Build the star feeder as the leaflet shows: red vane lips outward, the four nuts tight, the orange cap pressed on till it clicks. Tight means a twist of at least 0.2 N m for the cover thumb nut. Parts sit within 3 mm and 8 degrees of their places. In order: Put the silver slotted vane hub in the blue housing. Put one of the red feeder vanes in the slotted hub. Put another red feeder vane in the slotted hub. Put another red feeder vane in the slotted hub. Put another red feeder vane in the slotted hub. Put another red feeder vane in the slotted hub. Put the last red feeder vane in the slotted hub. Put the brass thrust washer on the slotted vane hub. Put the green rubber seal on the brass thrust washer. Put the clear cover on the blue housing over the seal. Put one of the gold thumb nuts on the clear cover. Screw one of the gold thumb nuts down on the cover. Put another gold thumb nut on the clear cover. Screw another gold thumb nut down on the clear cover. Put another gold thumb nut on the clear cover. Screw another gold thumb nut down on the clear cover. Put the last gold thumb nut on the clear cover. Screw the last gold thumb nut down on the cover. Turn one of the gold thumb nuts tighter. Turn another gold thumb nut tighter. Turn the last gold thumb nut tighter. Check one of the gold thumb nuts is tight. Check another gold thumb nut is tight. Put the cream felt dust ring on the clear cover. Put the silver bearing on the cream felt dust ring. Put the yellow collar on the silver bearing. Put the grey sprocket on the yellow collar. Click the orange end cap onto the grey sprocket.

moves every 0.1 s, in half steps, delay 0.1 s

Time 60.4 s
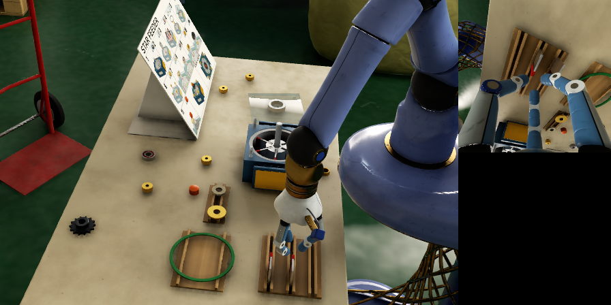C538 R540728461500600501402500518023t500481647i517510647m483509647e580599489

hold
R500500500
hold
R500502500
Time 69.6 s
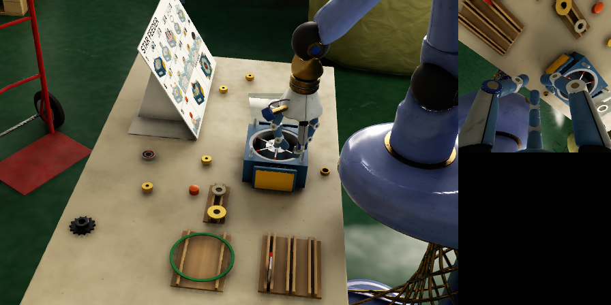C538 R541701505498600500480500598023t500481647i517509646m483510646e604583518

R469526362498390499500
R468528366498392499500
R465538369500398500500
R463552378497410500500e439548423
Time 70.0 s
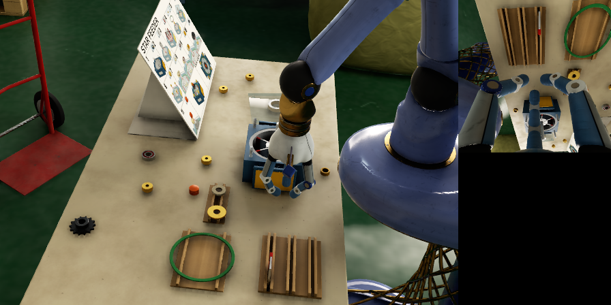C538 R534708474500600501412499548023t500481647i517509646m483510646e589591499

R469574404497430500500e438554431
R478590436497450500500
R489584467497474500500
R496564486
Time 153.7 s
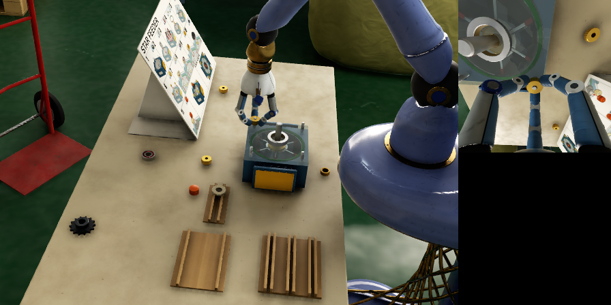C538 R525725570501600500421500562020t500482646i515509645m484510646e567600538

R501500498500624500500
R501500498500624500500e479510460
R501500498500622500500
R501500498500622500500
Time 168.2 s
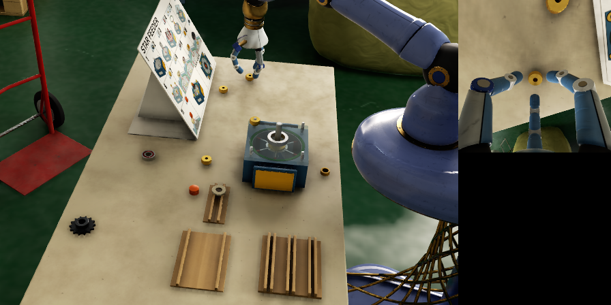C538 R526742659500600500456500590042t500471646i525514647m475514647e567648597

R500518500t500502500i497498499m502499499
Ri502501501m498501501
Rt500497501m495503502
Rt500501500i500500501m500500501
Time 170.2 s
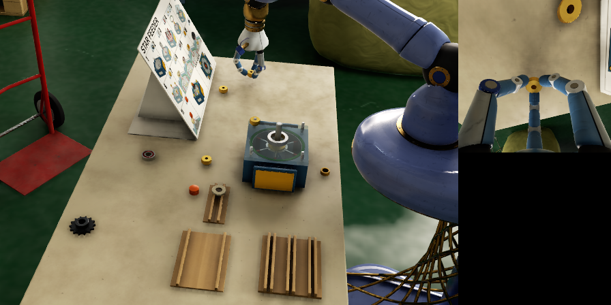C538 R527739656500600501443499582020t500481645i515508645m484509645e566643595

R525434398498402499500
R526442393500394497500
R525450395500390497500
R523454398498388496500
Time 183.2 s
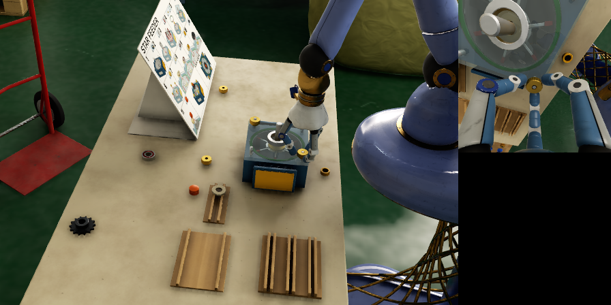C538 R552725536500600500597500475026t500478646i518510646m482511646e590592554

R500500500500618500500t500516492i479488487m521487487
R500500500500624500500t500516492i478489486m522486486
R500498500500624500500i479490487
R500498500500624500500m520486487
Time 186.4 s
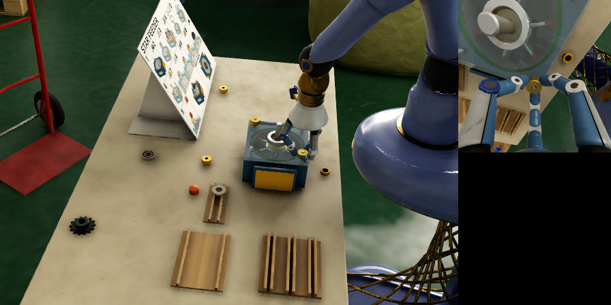C538 R552725536500600500598500478020t500481645i515508645m485510645e592597508

R498498499500448500500t500499500i501500500m499500500
R500498500500406500500t500499500i501500500m499501500
R500498500500382500500t500498499i501500499m499501499
R500498500499376502500t500498499i501500499m499501499
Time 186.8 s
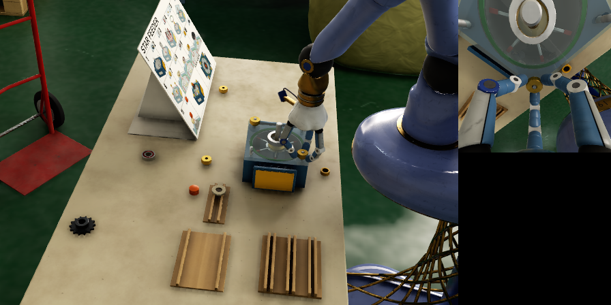C538 R552725536500600500597500523025t500479645i518510646m483510646e592596511

R500500500499376502500t500495500i505502500m495503500
R500500500500378500500t500495501i506504500m494503501
R500498500500378500500i506504501m494503501
R500498500500376500500t500498501i503503501m496502501
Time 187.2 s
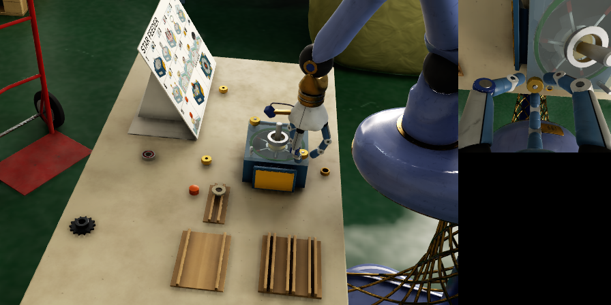C538 R552725536500600501542499591035t500474645i523512645m479513645e592593520

R500500500497378500500t500498501i501501501
R500500500498376499500
R499498502500376500500
R500498500499378502500
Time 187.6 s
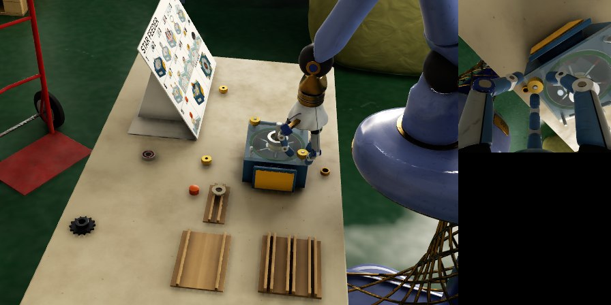C538 R552725536501600500454500589040t500472646i525514646m476514646e592591527

R502500501499380502500
R502500501500378500500
R500500500500376500500
R500498500500376500500
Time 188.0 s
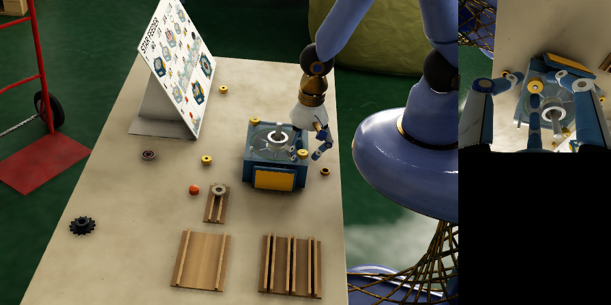C538 R552725536500600500402500521040t500472646i525514646m476514646e591590533

R500498500498378499500
R500500500498378499500
R500500500500378500500e497502519
R500500500500376500500
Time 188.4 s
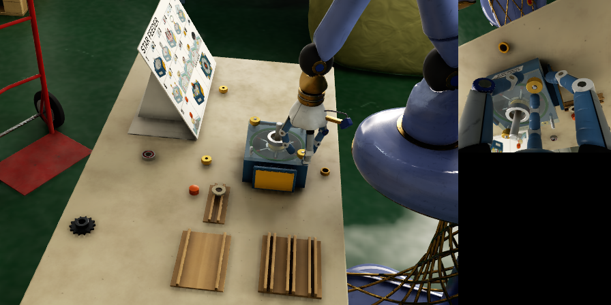C538 R552725536501600499423500437040t500472646i525514646m476514646e591590539

R500500500500376500500
R499500502500378500500
R500500500500378500500
R501498498500378500500
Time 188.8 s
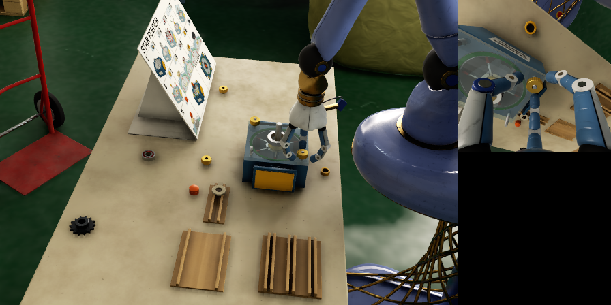C538 R552725536501600500502500400040t500472646i525514646m476514646e590591544

R500500500500378500500
R499500502500378500500t500502500i498499500m501499500
R500500500500378500500m502499500
R502498501498388499500t500507498i491495497m508495497
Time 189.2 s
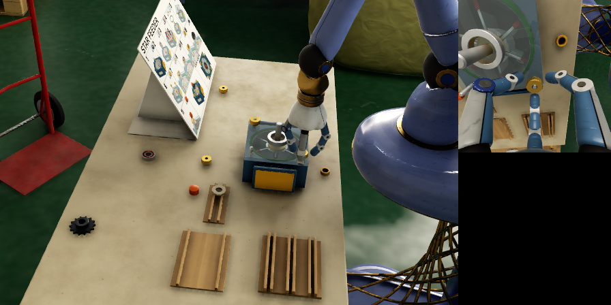C538 R552725536501600500579500439039t500473646i524514646m476514646e590591550

R502500501498428499500t500504500i497498500m503498500
R500500500499484502500t500508501i494496501m506496501
R500500497499546502500t500502501i499499501m505497501
R501500498500594500500t500504500i496498500m503498500
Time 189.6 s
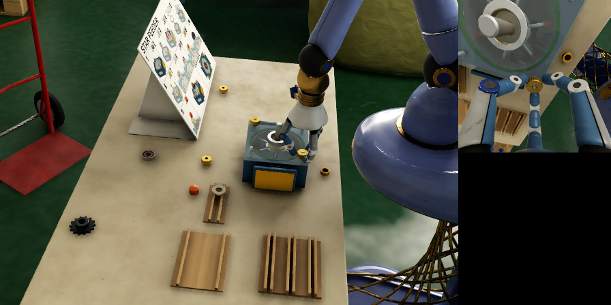C538 R552725536500600500596499472026t500479647i518510647m482511646e590592554

R502500501500616500500t500502499i498499499
R500500500500622500500t500510496i489494495m509494495
R500500500500624500500t500517492i481490489m518489489
R500500500501622498500t500520490i477487486m523486486
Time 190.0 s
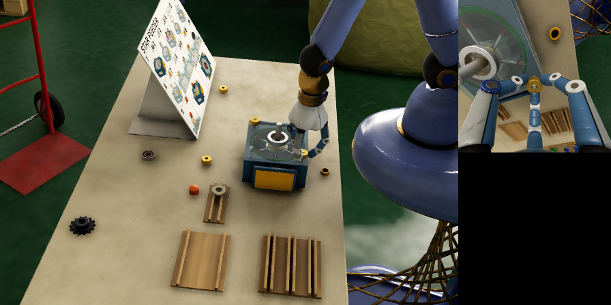C538 R552725536500600499543499410022t500481646i516509646m484510646e590591549

R500500500501622498500m522486486
R500498500500622500500e503496466
R500498500500624500500m521486486
R500498500500624500500
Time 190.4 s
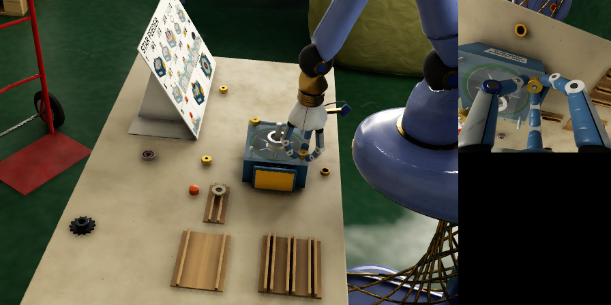C538 R552725536500600500457500410020t500482646i515509646m485510645e590591543

R502498501500624500500
R502498501500622500500
R501498498500624500500
R501500498500624500500
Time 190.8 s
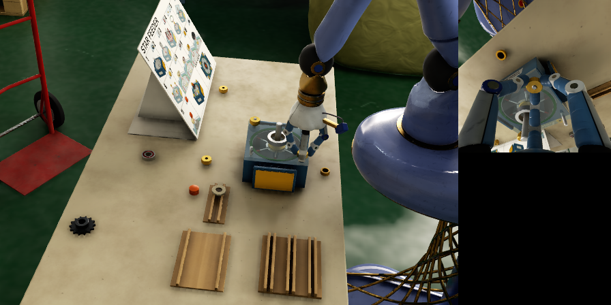C538 R552725536500600500402500478020t500482646i515509646m485510645e591590537

R503500500500622500500
R503498500501622498500
R501498498500622497500
R501500498500624500500
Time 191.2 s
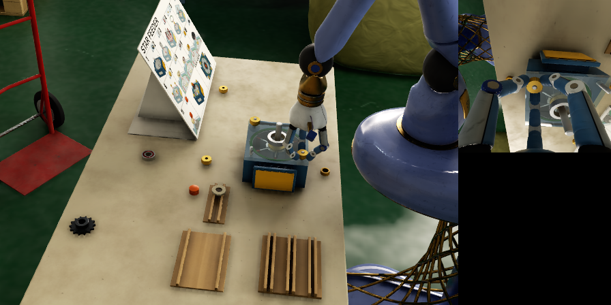C538 R552725536500600500422500562020t500482646i515509646m485510646e591591531

R503500500500624500500
R501500498501622498500
R501500498501622498500e503508460
R501500498501624498500
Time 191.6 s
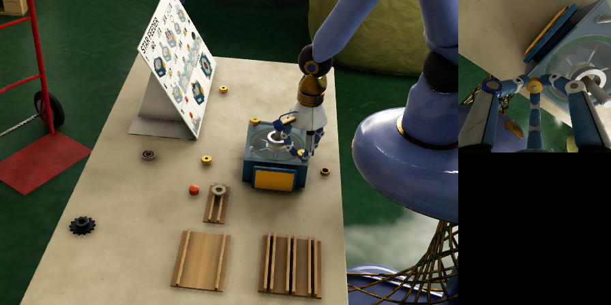C538 R552725536501600500500500600020t500482646i515509646m485510645e591592525

R501500498500624500500
R501500498500622500500m520485486
R501500498501622498500
R501500498501622498500
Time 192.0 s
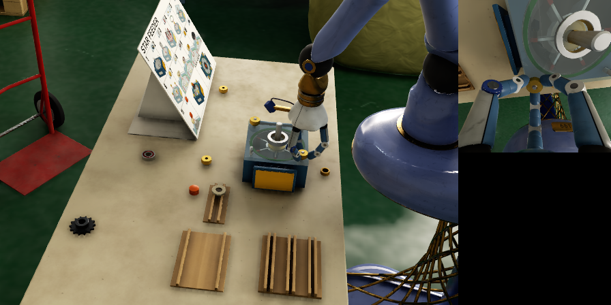C538 R552725536500600500578500562020t500482646i516509646m485509645e592593518

R501500498501624498500e502520449
R501500498500616497500
R501500498501572498500
R501500498500526500500
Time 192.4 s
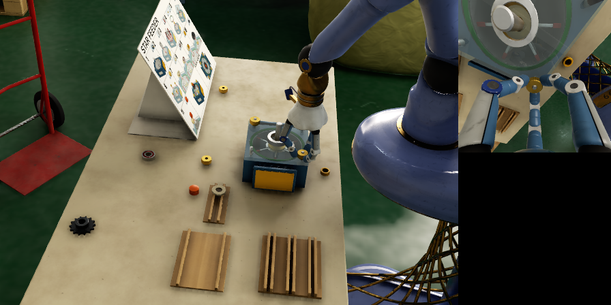C538 R552725536501600500598499480020t500482646i516509646m485509645e592598507

hold
hold
Rt500514493i483490490m516488490
R501500498500488500500t500505498i494496497m505496497
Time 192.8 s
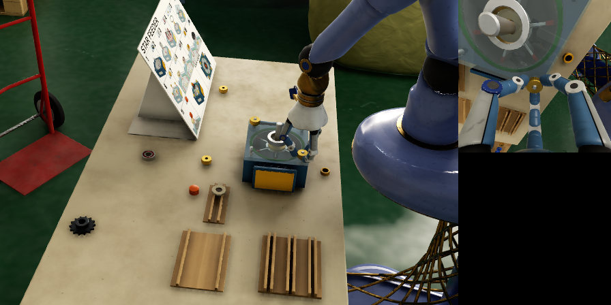C538 R552725536500600500598500478020t500482646i516509646m485509645e592598507

R501500498500448500500t500499500i501500500m499500500
R501500498500404500500t500499500i501500500m499501500
R501500498500380500500t500499500i501501500m499501500
R500500500500376500500t500498500i501500500m498502500
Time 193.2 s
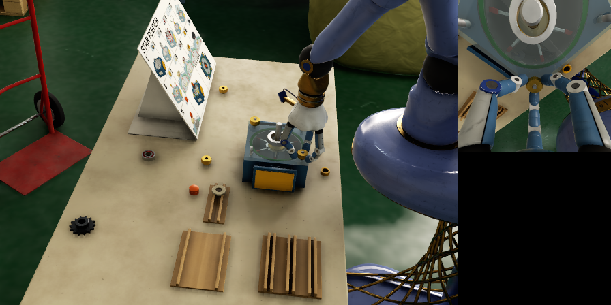C538 R552725536500600500594500534025t500479647i518511647m483510646e592595513

R500500500500376500500t500495499i505502499m495503500
R500500500499378502500t500493500i507503500m494504501
R500498500499378502500i507503500m495503501
R502498501500378500500i503502500
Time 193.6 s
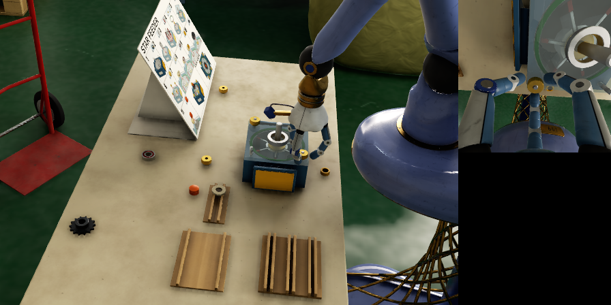C538 R552725536500600500542500591036t500473646i523513646m478513646e592593519

R500498500500378500500i501501500m498501500
R500500500498378499500
R499500502498378499500
R499500502499378502500
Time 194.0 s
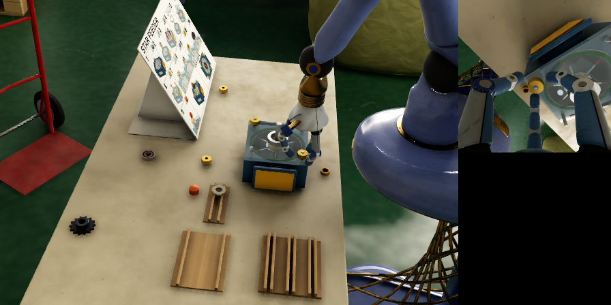C538 R552725536500600500446500584040t500472647i525514646m476514646e591591528

R500498500499376502500
R502498501500376500500
R500500500500378500500
R500500500500380500500
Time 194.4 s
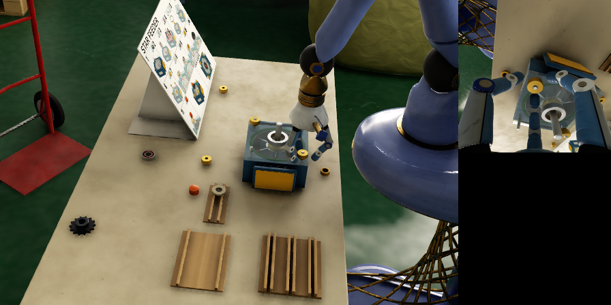C538 R552725536500600500402500521041t500472647i525514646m476514646e591591533

R500500500498378499500
R502500501498376499500
R500500500500376500500
R500498500500378500500
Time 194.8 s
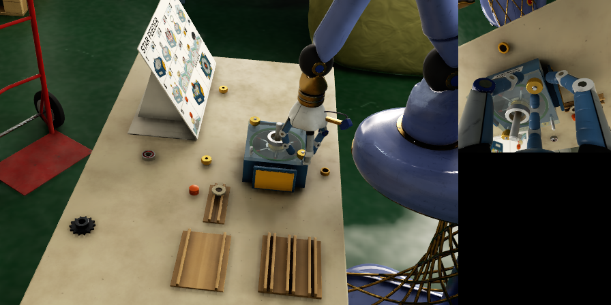C538 R553725536500600500430500428041t500472647i525514646m476514646e590591540

R500498500500380500500
R499500502500378500500
R500500500500376500500
R500500500500378500500e497502521
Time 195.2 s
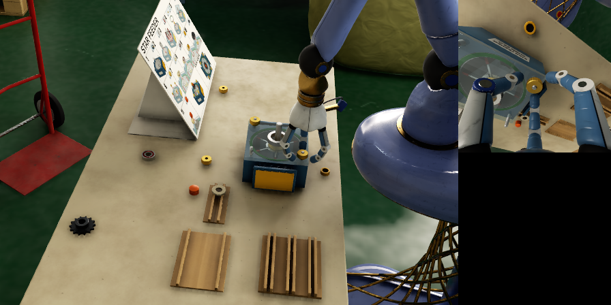C538 R552725536501600500501500400041t500472647i525514646m476514646e590591545

R502500501500378500500
R500500500500378500500
R500500500500378500500
R500500500498378499500t500503500i498499500m502499500
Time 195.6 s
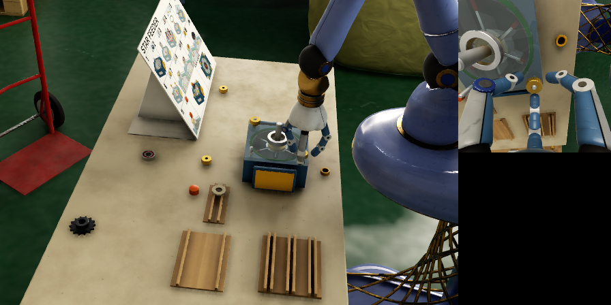C538 R552725536501600500579500438041t500472647i525514646m476514646e589592550

R500500500498378499500t500503499i497498499m504498499
R500500500500386500500t500512496i485491494m515491494
R502500501499428502500t500504500i497498500m503498500
Rt500507501i496498502m504498502
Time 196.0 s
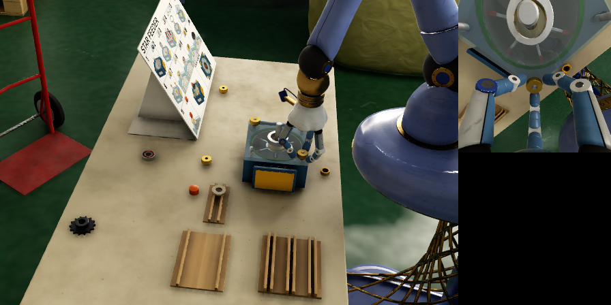C538 R553725536501600500598499520024t500479645i517510644m483509644e589593558

R500500500500498500500t500503499i496498499m505498499
R500500500t500515491i480488487m521488487
Rt500526483i469482474m532481473
Rt500527483i468481474m533481472
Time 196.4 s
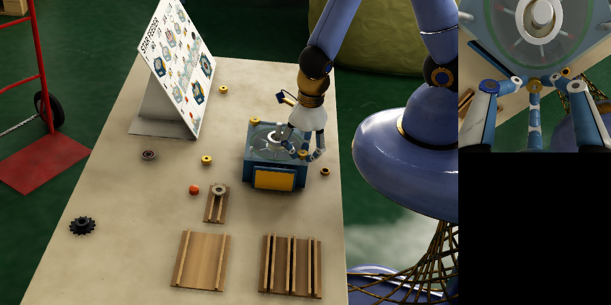C538 R553726536501600500598499521021t500481645i515509644m484509645e589594558

Ri469482475m532482473
Rm532482474
R500496500
R500494500
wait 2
R502494501500548500500
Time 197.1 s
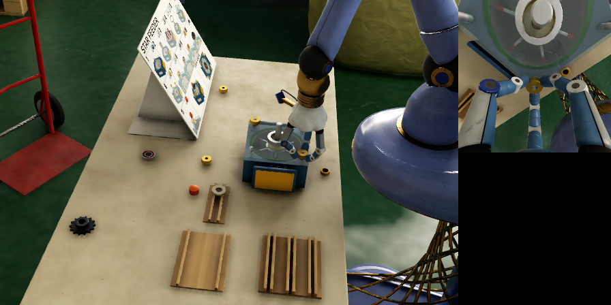C538 R553726536501600500598499520019t500482644i515509644m485509644e588594558

R503494500500594500500
R500496500500614500500
R500496500500614500500
R502494501500614500500t500525484m530480474
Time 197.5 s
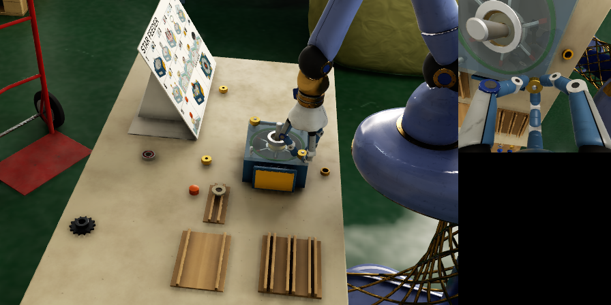C538 R552726535501600499591499458019t500482644i516508644m486510644e589593554

R502494501500616500500
R502494501501616498500
R502494501501614498500
R502496501500614500500e508494467
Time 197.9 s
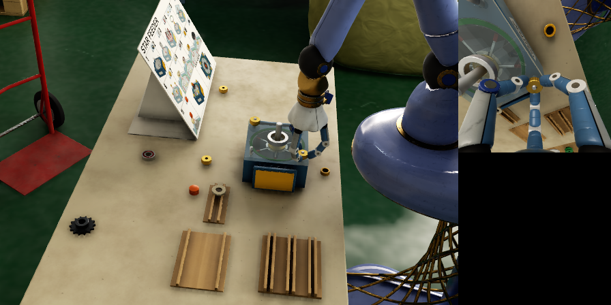C538 R552726536501600499529499404019t500482644i515508644m485509644e589591548

R503494500500614500500
R503494500500616500500
R503496500501614498500
R503494500501614498500
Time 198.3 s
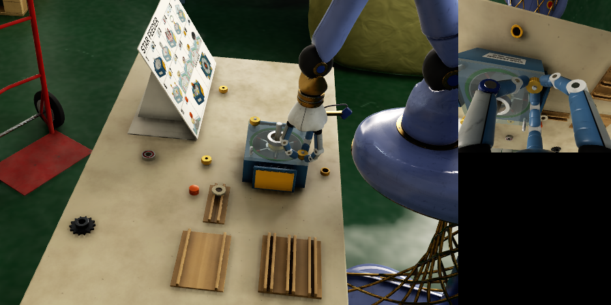C538 R552726536500600499448499414019t500482644i516508644m485509644e590591542

R503494500500614500500t500525485m530479474
R503496500500616500500
R503496500500616500500
R503496500500614500500
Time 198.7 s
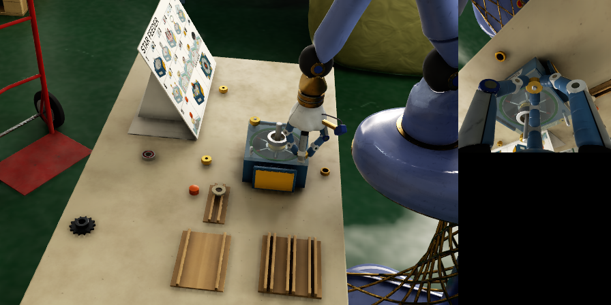C538 R552726536500600500402500481019t500482644i515508644m485509644e590591537

R504496498500614500500
R504496498498614499500
R504496498500616497500
R503496500501614498500
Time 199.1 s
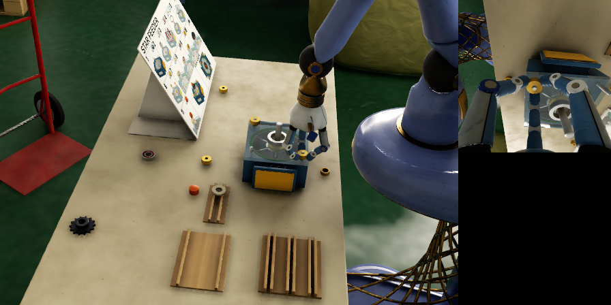C538 R552726536500600499420500560019t500482644i515509644m485509644e591591532

R501496498501614498500
R503496497500614500500e506504466
R503496497500616500500
R503496497500614500500
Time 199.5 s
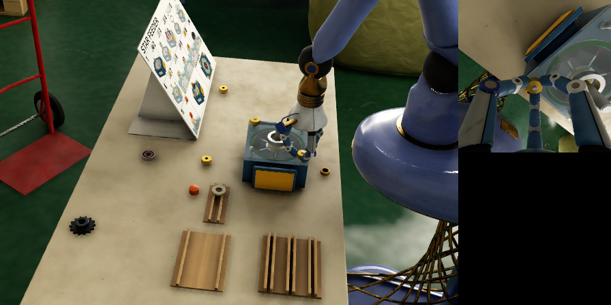C538 R552726536500600500491500600019t500482644i515509644m485509644e591592526

R501496498501614498500
R501496498501614498500i468483475m530478473
R501496498501614498500
R501496498500614500500
